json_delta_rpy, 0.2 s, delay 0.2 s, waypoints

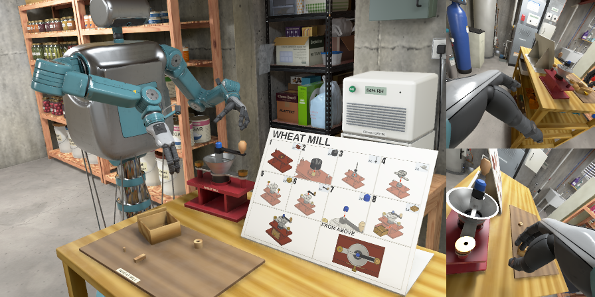R 527 -214 143, 9 9 -99, 84 -55 3, 28, tips 15 25 125, 23 69 125, 6 68 126. L 387 217 167, 4 -82 -57, -99 -12 9, 96, tips 15 12 123, 21 -106 124, 4 -106 125. Base. Camera 1426 -994 550, -64 71 -29, 76 65 -7

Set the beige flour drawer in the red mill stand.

{"right": {"position": {"x": 2.8, "y": -8.1, "z": -0.9}, "rotation": {"roll": 0.2, "pitch": -0.3, "yaw": -4.0}, "grip": 0.49, "thumb": {"thumb_x": 0.0, "thumb_y": -11.0, "thumb_z": 0.0}, "index": {"index_x": 0.0, "index_y": 11.0, "index_z": 0.0}, "middle": {"middle_x": 0.0, "middle_y": 11.0, "middle_z": 0.0}}, "left": {"position": {"x": 1.4, "y": -1.6, "z": 0.4}, "rotation": {"roll": 0.1, "pitch": 0.1, "yaw": 0.0}}}
